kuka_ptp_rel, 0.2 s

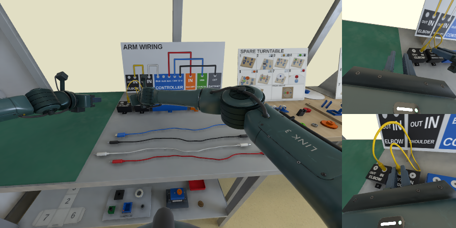R joints 93 -5 -107 54 -133 33 68, 697 137 59, 79 39 -47, 44 -90 -1, 11. L joints 107 65 -115 102 -133 28 56, 630 317 98, 87 -17 -46, -19 -98 0, 21. Torso joints 232. Base. Camera 117 -4 376, 81 -4 -59, -5 -100 0

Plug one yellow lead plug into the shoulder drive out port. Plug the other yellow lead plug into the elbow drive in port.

R: PTP_REL {A1 0.10, A2 0.10, A3 0.01, A4 0.35, A5 0.07, A6 0.23, A7 0.02}
R: GRIP(20.6)
L: PTP_REL {A1 -0.01, A2 0.03, A3 0.01, A4 0.05, A5 -0.06, A6 0.02, A7 0.04}
